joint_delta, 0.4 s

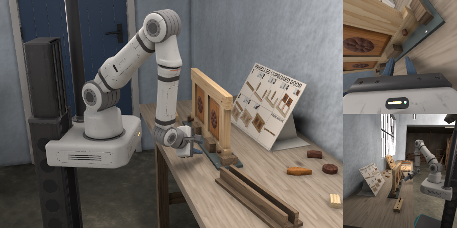R joints 28 42 144 100 61 -119, 426 20 54, 48 71 -50, 3 -59 -81, 30. Torso joints 499. Base. Camera 544 -1542 739, -13 93 -33, 99 13 -2

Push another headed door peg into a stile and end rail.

R416483512508458696500 B500500500
